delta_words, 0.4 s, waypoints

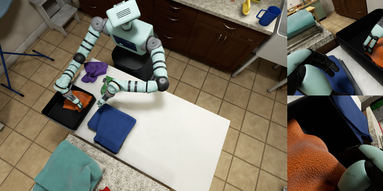R -486 1172 396, -11 99 -13, 77 0 -64, 71, tips 13 -2 104, 18 81 105, 4 81 105. L -281 1070 391, -32 93 20, 52 0 85, 45, tips 13 -10 105, 18 -68 106, 3 -68 106. Base. Camera 2014, 1 93 37, 100 -1 0

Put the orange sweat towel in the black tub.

R left 7 up 50 away 3 open 1t500500500i500500500m500500500 L right 0 tipaway 0 close 1t500500500i500500500m500500500
